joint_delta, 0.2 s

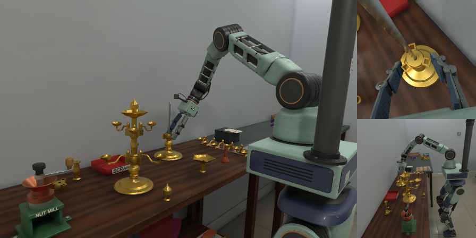R joints 12 56 -19 78 57 64 -124, 637 -93 117, 22 51 -83, 92 -39 0, 63. Torso joints 398. Base. Camera -216 786 413, 67 -72 -18, -73 -68 3

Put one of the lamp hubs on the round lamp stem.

R502506501495501496501491 B500500500
